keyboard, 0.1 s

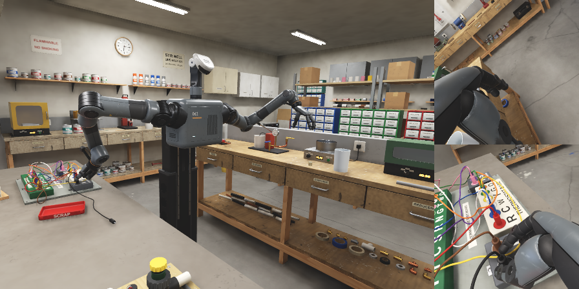R -747 427 1307, -68 70 -24, -10 23 97, 7, tips 16 30 124, 25 63 125, 6 43 75, -13 40 66. L 543 145 1571, 0 100 0, -69 0 73, 96, tips 17 13 122, 29 -106 123, 6 -107 125, -18 -107 121. Base. Camera 503, 0 17 99, 100 -2 0

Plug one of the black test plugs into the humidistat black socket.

R> r4 i1 x1
